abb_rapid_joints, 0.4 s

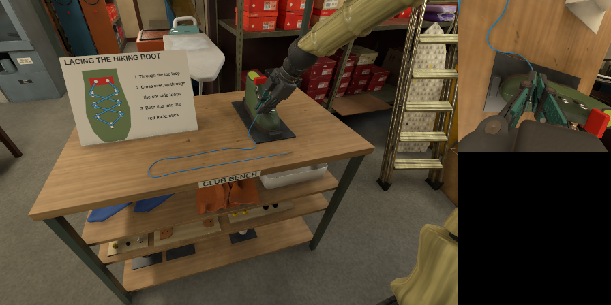R joints 161 29 -5 109 -7 -30 -102, 741 -397 102, 38 25 -89, 92 -9 37, 5. Torso joints 412. Camera 130 -32 471, 72 -28 -63, -36 -93 0
MoveAbsJ [160.9,28.5,-5.3,108.5,-6.7,-30.1,-101.7], vmax, fine, tool0;
g_MoveTo 5.4;
Set_torso [411.5];

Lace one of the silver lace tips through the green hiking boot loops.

MoveAbsJ [160.9,28.3,-6.0,108.3,-7.0,-30.2,-101.5], vmax, fine, tool0;
g_MoveTo 0.0;
